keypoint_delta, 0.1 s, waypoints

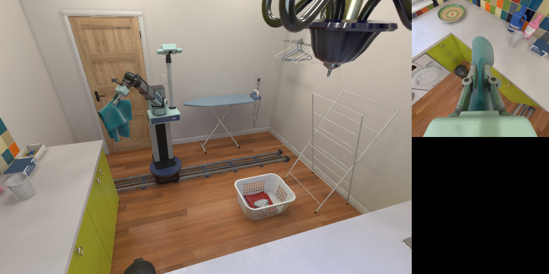R -629 511 1279, -39 58 -72, -88 0 47, 13. Base. Camera 1997, 1 52 85, 100 -1 0

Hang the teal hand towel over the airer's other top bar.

R501501501494499503504499498 B507562524
